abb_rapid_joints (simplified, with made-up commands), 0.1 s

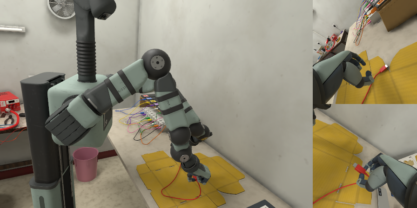R joints 133 -17 -7 118 -26 24 6, 493 -98 116, -4 21 -98, 99 16 -1, 5, tips 15 26 91, 16 50 92, 5 38 54, -8 36 47. L joints 106 -17 16 67 63 -59 114, 480 171 68, 8 10 -99, 74 -67 -1, 11, tips 15 -23 90, 15 -56 92, 5 -37 62, -9 -34 55. Torso joints 752. Base. Camera 304 -739 647, 2 94 -33, 100 1 8
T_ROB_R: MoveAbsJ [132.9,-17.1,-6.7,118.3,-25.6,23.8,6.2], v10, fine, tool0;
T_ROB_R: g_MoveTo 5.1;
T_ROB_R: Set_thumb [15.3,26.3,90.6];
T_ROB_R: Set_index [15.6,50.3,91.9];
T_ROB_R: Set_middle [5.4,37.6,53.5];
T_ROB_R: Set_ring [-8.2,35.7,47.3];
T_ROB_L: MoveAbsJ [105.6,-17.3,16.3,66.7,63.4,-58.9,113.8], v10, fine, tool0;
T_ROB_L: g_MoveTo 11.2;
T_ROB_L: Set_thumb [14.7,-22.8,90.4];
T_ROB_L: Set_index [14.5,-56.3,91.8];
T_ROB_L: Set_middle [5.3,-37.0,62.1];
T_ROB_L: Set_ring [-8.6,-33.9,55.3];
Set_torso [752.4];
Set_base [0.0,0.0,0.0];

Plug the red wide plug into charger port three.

T_ROB_R: g_MoveTo 0.0;
T_ROB_R: Set_thumb [15.4,31.7,88.6];
T_ROB_R: Set_index [16.0,44.8,89.1];
T_ROB_R: Set_middle [5.4,37.6,53.1];
T_ROB_R: Set_ring [-8.1,34.9,47.8];
T_ROB_L: MoveAbsJ [101.0,-17.2,15.8,64.1,61.7,-56.0,114.7], v200, fine, tool0;
T_ROB_L: g_MoveTo 11.4;
T_ROB_L: Set_thumb [14.8,-22.6,90.4];
T_ROB_L: Set_middle [5.3,-36.9,62.6];
T_ROB_L: Set_ring [-8.7,-33.9,55.3];
